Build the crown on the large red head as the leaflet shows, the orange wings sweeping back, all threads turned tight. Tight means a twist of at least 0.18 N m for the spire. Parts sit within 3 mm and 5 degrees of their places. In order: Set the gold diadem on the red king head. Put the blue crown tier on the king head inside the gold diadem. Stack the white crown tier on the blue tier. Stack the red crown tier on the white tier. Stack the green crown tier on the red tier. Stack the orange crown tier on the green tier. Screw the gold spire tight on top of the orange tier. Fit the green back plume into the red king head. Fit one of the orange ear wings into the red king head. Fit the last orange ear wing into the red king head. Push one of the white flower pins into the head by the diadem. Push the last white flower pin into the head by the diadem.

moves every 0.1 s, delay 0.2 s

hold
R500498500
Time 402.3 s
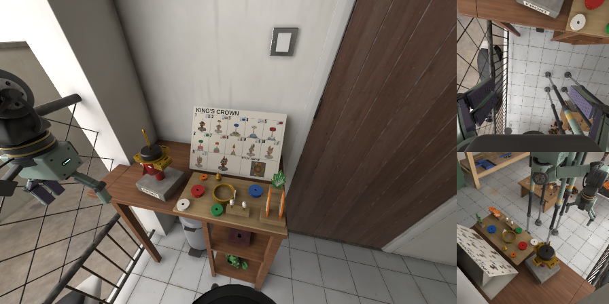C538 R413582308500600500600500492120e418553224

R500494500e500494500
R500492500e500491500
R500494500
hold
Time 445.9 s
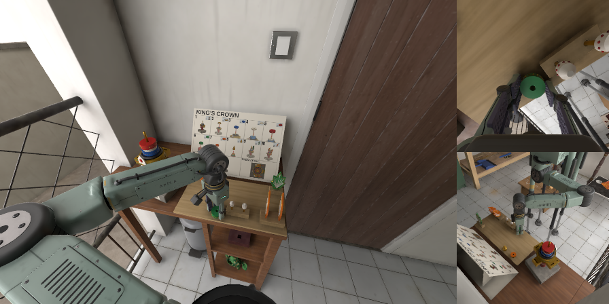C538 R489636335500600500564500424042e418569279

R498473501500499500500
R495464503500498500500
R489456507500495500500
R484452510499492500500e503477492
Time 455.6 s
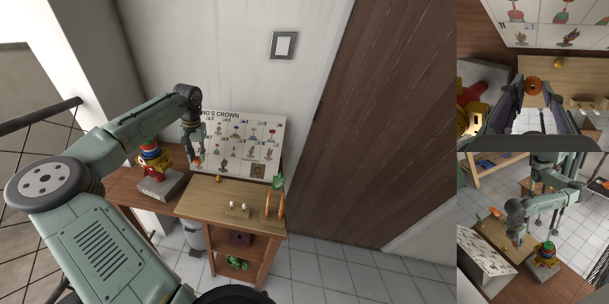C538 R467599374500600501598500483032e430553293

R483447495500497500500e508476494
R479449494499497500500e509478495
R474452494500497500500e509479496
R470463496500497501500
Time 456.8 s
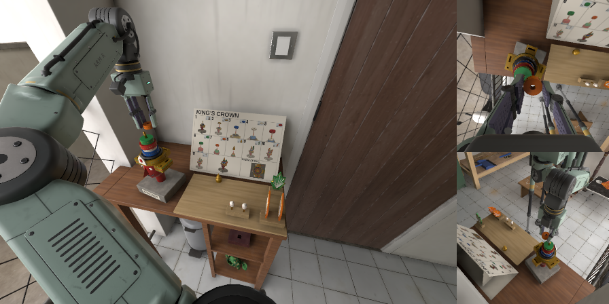C538 R430564370501600500600499493032e433541288

hold
hold
hold
R501503500501500500500
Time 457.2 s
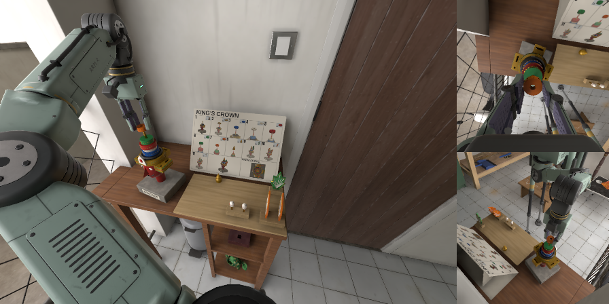C538 R427565370500600500600500493032e433541288

R501507500
R500510500
R500511500
R500512500
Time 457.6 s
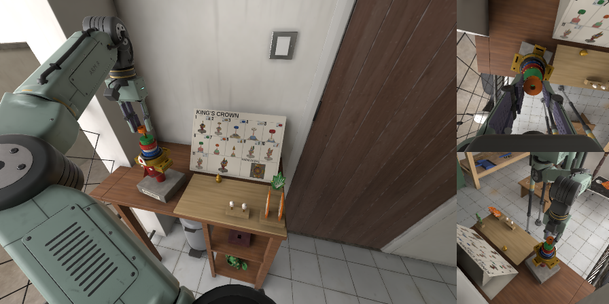C538 R427567370500600501600500493032e431543287

R500512500
R500510500
R500510500500500500511
hold
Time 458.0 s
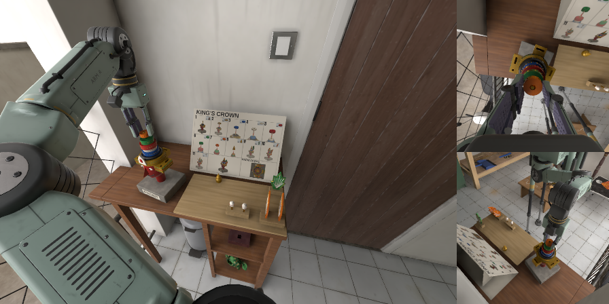C538 R427572370500600501600500493032e429545286

hold
hold
hold
R500500500
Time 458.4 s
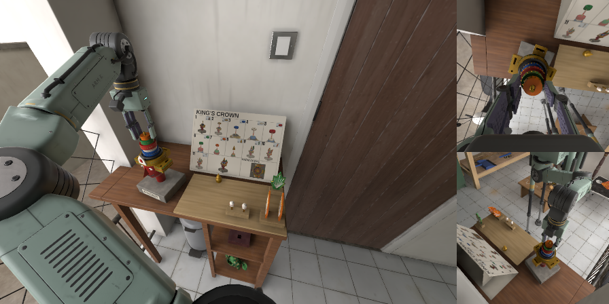C538 R427574370500600501600500493043e429546286

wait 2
R500494500
R501487500e506491502
R504480500e509488504
R508477499e510488505
R517480499e508489503
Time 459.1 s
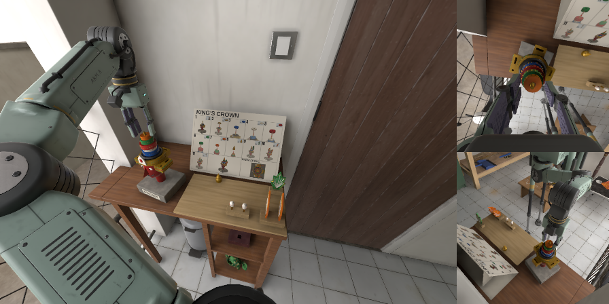C538 R428569370500600501600500493043e431543286

R527487499500499500500e506491501
R536497499e503495500
R540508500500498500500
R543519502
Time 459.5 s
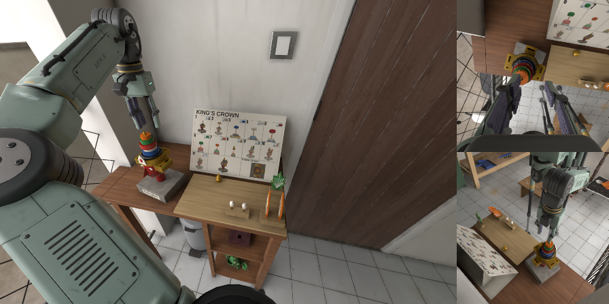C538 R438563369499600501600501494043e433539287

R543528503500498499497e497508504
R542534503499498499500e497510505
R541537504499497499497e498511508
R539539505e499513510
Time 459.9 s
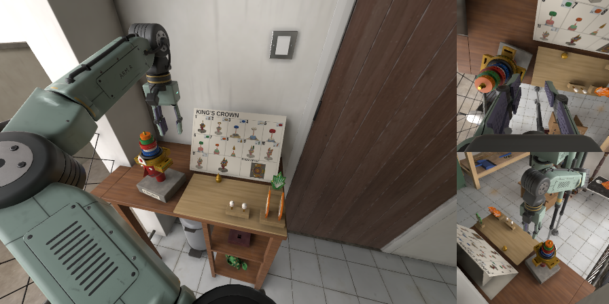C538 R456573370499600500600501497040e432542288

R537540505500498499500
R535540505500498500500
R534541505500498500500
R533542505500498499500e503515514
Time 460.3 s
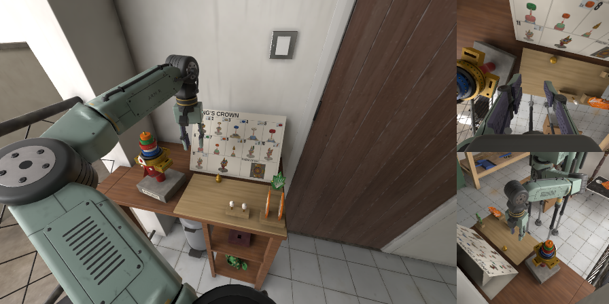C538 R472590372499600500600501500040e432548293

R531544505500498499500e504515514
R526543505501498500500e504516514
R522544504e503518513
R515539503e501517509
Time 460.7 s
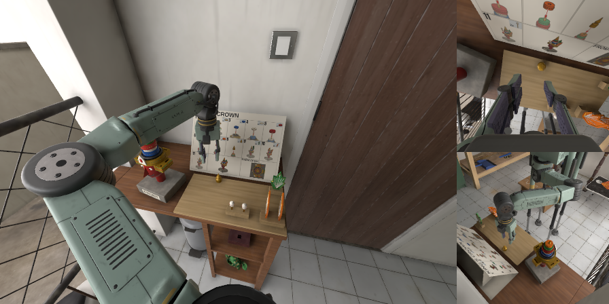C538 R484608374499600500600501503040e434555300

R508532501500499499500e499515505
R503523500
R501515500
R500507500
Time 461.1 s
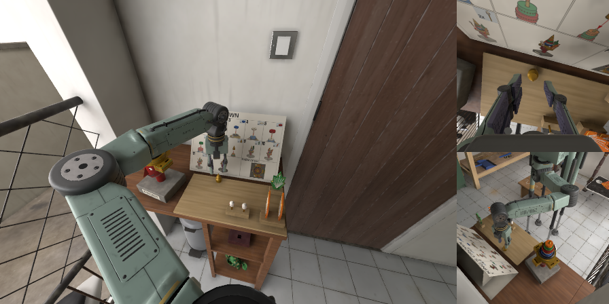C538 R489622375500600500600500505040e434561303

hold
hold
hold
R500506500
R500514500
